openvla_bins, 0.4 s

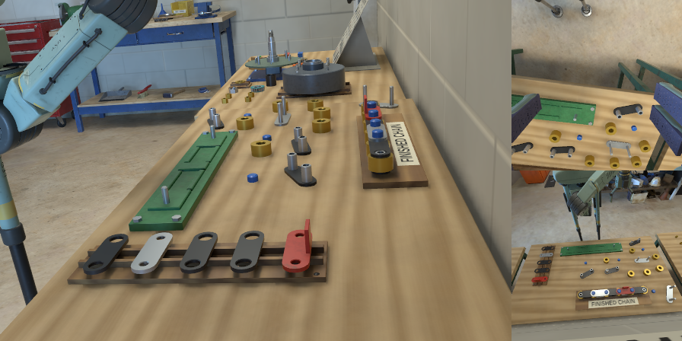R -325 -331 1314, 9 94 34, 1 -34 94, 120. Base. Camera 380, -9 -94 -33

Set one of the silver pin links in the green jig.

128 128 128 128 128 128 255 152 182 119
